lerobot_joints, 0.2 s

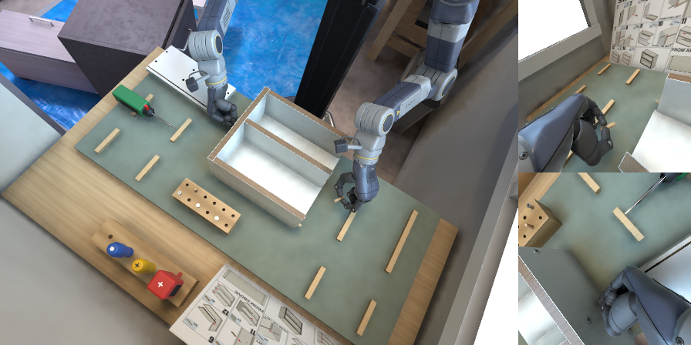R joints 61 26 -81 94 44 -77 99, 446 -66 71, 0 87 -50, 33 -47 -82, 0, tips 21 44 80, 17 48 124, 6 43 74, -10 40 67, -22 39 60. L joints 91 20 -103 107 -13 -74 84, 469 294 80, 30 -18 -94, -52 -86 -1, 0, tips 18 -36 106, 19 -53 108, 6 -44 67, -10 -42 60, -22 -41 54. Torso joints 683. Base. Camera 800 183 840, -33 -14 -93, -55 83 7
{"right_j1.pos": 60.6, "right_j2.pos": 25.9, "right_j3.pos": -81.3, "right_j4.pos": 94.3, "right_j5.pos": 44.1, "right_j6.pos": -76.8, "right_j7.pos": 99.4, "right_grip.pos": 0, "right_thumb_x.pos": 20.9, "right_thumb_y.pos": 44.2, "right_thumb_z.pos": 80.3, "right_index_x.pos": 17.2, "right_index_y.pos": 47.6, "right_index_z.pos": 124.4, "right_middle_x.pos": 6.3, "right_middle_y.pos": 43.4, "right_middle_z.pos": 74.2, "right_ring_x.pos": -10.2, "right_ring_y.pos": 39.9, "right_ring_z.pos": 66.6, "right_little_x.pos": -22.3, "right_little_y.pos": 38.6, "right_little_z.pos": 60.0, "left_j1.pos": 91.2, "left_j2.pos": 20.5, "left_j3.pos": -103.1, "left_j4.pos": 106.6, "left_j5.pos": -12.8, "left_j6.pos": -74.3, "left_j7.pos": 83.7, "left_grip.pos": 0, "left_thumb_x.pos": 18.1, "left_thumb_y.pos": -35.7, "left_thumb_z.pos": 106.1, "left_index_x.pos": 18.9, "left_index_y.pos": -53.4, "left_index_z.pos": 108.2, "left_middle_x.pos": 6.4, "left_middle_y.pos": -44.1, "left_middle_z.pos": 67.5, "left_ring_x.pos": -10.0, "left_ring_y.pos": -41.7, "left_ring_z.pos": 59.7, "left_little_x.pos": -21.8, "left_little_y.pos": -40.5, "left_little_z.pos": 53.9, "t1.pos": 682.5, "forward.pos": 0.0, "left.pos": 0.0, "turn_left.pos": 0.0}

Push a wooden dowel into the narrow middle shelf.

{"right_j1.pos": 60.5, "right_j2.pos": 25.8, "right_j3.pos": -81.3, "right_j4.pos": 94.1, "right_j5.pos": 43.9, "right_j6.pos": -76.6, "right_j7.pos": 99.4, "right_grip.pos": 0, "right_thumb_x.pos": 20.9, "right_thumb_y.pos": 44.4, "right_thumb_z.pos": 80.7, "right_index_x.pos": 16.9, "right_index_y.pos": 47.6, "right_index_z.pos": 124.4, "right_middle_x.pos": 6.3, "right_middle_y.pos": 43.4, "right_middle_z.pos": 74.1, "right_ring_x.pos": -10.2, "right_ring_y.pos": 39.9, "right_ring_z.pos": 66.5, "right_little_x.pos": -22.6, "right_little_y.pos": 38.6, "right_little_z.pos": 59.9, "left_j1.pos": 93.9, "left_j2.pos": 28.3, "left_j3.pos": -108.0, "left_j4.pos": 107.7, "left_j5.pos": -4.2, "left_j6.pos": -68.5, "left_j7.pos": 80.9, "left_grip.pos": 0, "left_thumb_x.pos": 17.6, "left_thumb_y.pos": -37.8, "left_thumb_z.pos": 105.1, "left_index_x.pos": 19.3, "left_index_y.pos": -50.7, "left_index_z.pos": 106.9, "left_middle_x.pos": 6.3, "left_middle_y.pos": -44.2, "left_middle_z.pos": 67.3, "left_ring_x.pos": -10.1, "left_ring_y.pos": -41.7, "left_ring_z.pos": 59.3, "left_little_x.pos": -21.5, "left_little_y.pos": -40.5, "left_little_z.pos": 53.9, "t1.pos": 682.9, "forward.pos": 0.1, "left.pos": -0.1, "turn_left.pos": 0.0}
